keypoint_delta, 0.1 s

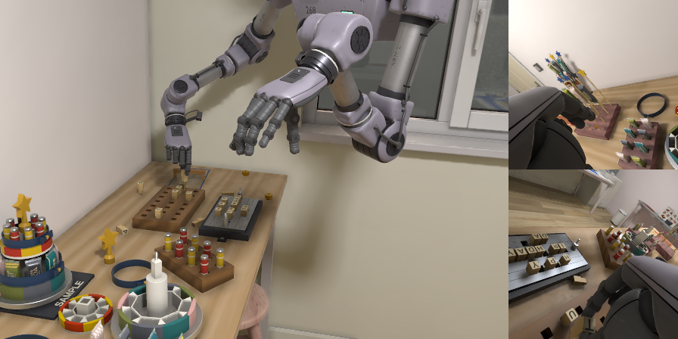R -191 503 1405, 2 100 -4, 28 -4 -96, 3, tips 14 33 124, 21 58 125, 5 44 64, -12 41 57, -27 39 52. L 33 225 765, -14 99 -10, 81 17 57, 96, tips 15 12 123, 26 -105 124, 5 -106 125, -16 -106 122, -40 -102 103. Base. Camera 620, 2 33 94, 100 -5 0

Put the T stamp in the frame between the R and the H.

R550501464501499497505499508t503512496i499487495m500500499r500500500l500500500 L500500500 B500500500
